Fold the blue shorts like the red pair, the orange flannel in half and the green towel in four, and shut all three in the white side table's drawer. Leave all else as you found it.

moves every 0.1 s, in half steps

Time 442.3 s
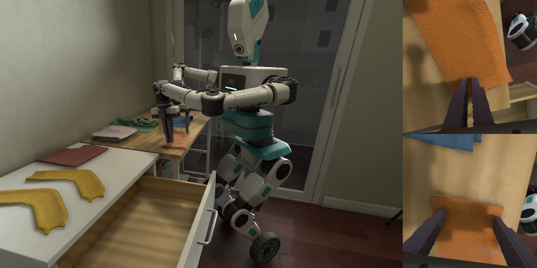C520 R475599522503600499597496476083e467514595 L469595478514599496596486476008e516536431

hold
L500504500
L500510500
L500512500
L500510500
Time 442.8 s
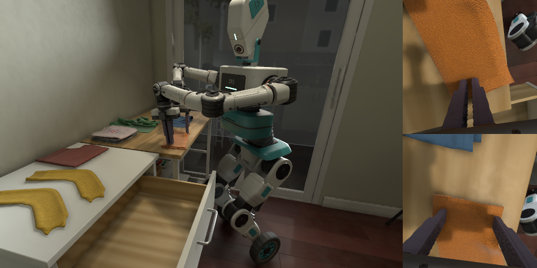C520 R475599522503600499597496476083e467514595 L469597478514599496596486476008e516537431

L500510500
L500510500
L500508500
hold
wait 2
L500502500499498498500
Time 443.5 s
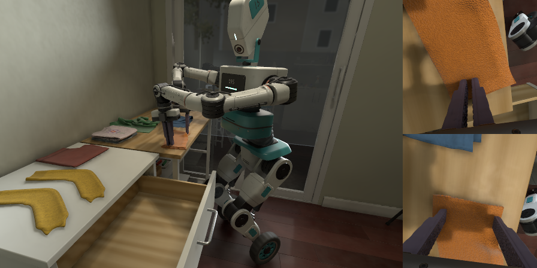C520 R475599522503600499597496476083e467514595 L469599478513599496596486476008e516538431

hold
L501504502
hold
hold
L500504500502500499506
hold
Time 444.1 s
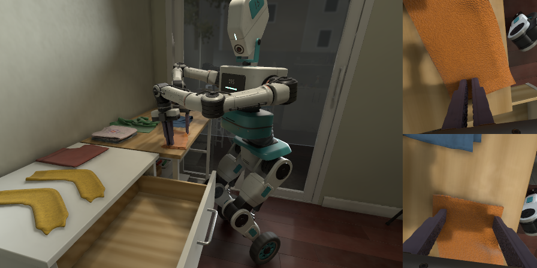C520 R475599522503600499597496476083e467514595 L469599478514599497596485477008e516538432

L498504501501500502512
L498504501500500506500
L498504501501500508517
L496506500502500506500
L494504500501500504506
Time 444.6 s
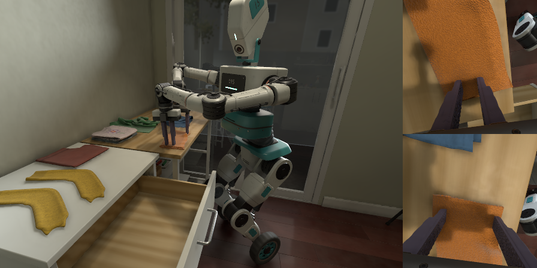C520 R475599522503600499597497476083e467514595 L468599478509600498597490476026e517538429

L496504500501500504500
L496506500501498504507
L495504498
L495504498501500502506
hold
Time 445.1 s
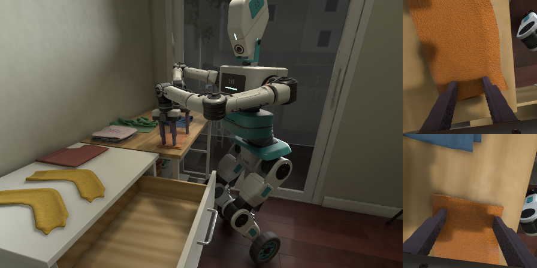C520 R475599522503600499597496476083e467514595 L467599478507600499597493477044e518539428

L496506500501500502507
L496504500
L496504500500500500506
L496504500
L496504500499500503507
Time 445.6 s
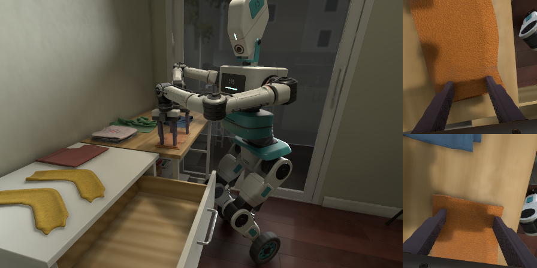C520 R475599522503600499597496476083e467514595 L466599478505600499597495476057e518539428

L494506500
L496506500500500500506
L496504500
L496504500500500500506
L496506500
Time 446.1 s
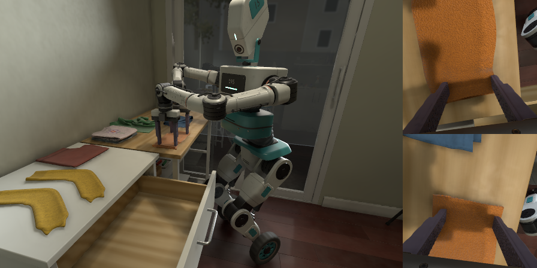C520 R475599522503600499597496476083e467514595 L465599478504600499597496476075e518539428

L496506500500500500507
L496506500
L496506500
hold
L497506499
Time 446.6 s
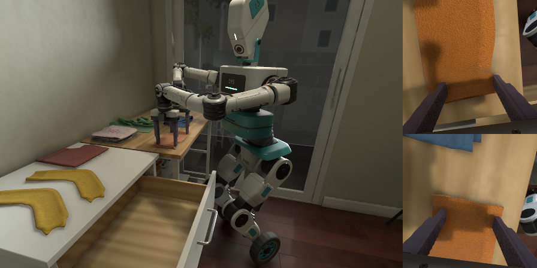C520 R475599522503600499597497476083e467514595 L464599478503600499597497476082e518539428

hold
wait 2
R500500500 L499502498
R500496500 L499498498
R500488500 L499490498
R500480500500500500493 L500482500500498500492
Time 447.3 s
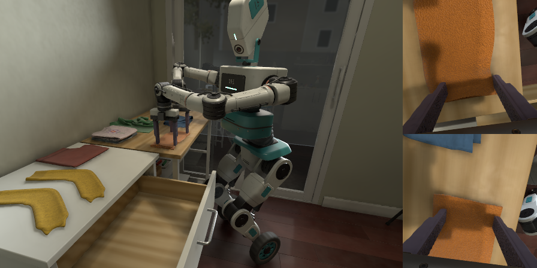C520 R475597522504600499597496476083e467514596 L464597477503600499597497476082e518538428

R498482501 L497482503504498499500
R494490502500500500483 L493488503507500497483
R487496505499500498500 L483494505510500498500
R478496509499500498487 L474496506512500497474
R470498512499500498500 L466496507512500497500
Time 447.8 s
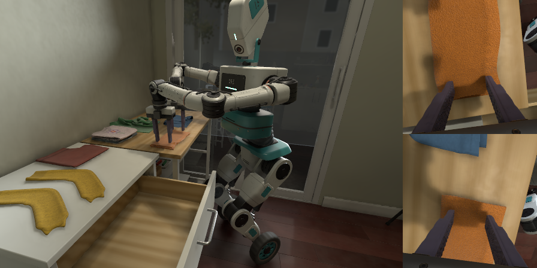C520 R471594523504600499597495476056e469513598 L460595479506600508597496476056e517537430

R467498515499500498490 L461496509512500497490
R467500515501500497500 L461496509512498497500
R471500514501500497489 L462498508512498497490
R478500509 L470498505513500499500
R483500507499500498500 L479500506513500499500
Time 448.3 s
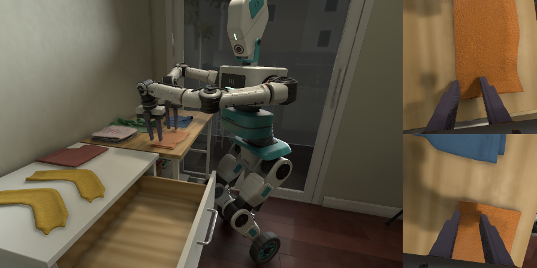C520 R464594527507600499597493476035e470515601 L450594481509598519597496476036e514535439

R491506504 L489504504508500499500
R496514501 L494512502504500499500
R500520500 L498520501
R500522500 L500524500501498502497
R500518500 L500520500501498502497
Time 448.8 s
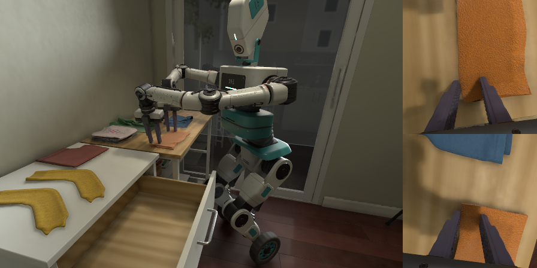C520 R463599527507600499597492476035e470516601 L449598481509597523597496477036e514536441

R500512500 L499512498500500500497
L500506500
R500502500500500500497 L500504500
R500502500500500500496
R500502500500500500509
hold
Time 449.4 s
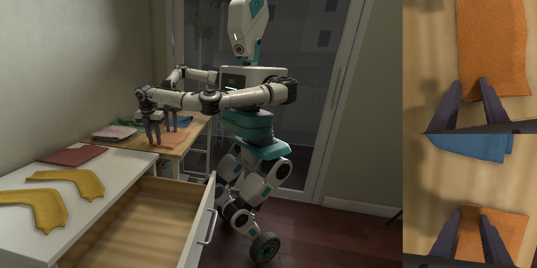C520 R463599527507600498597493476031e470517601 L449599481509597523597496477033e514537441

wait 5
L500506500
hold
R500504500
hold
R500502500
R500502500500500500494 L500506500500500500495
hold
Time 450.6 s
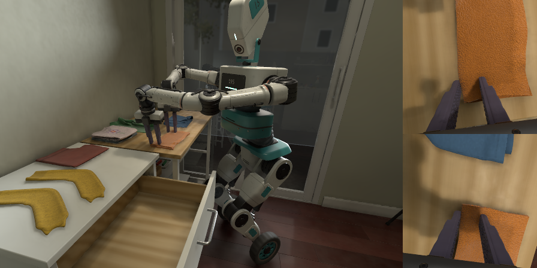C520 R463599527507600498597493476034e470517601 L449599481509597523597496477033e514537441

hold
hold
R500504500 L498506501
hold
R500504500500500500494 L500506500500500500494
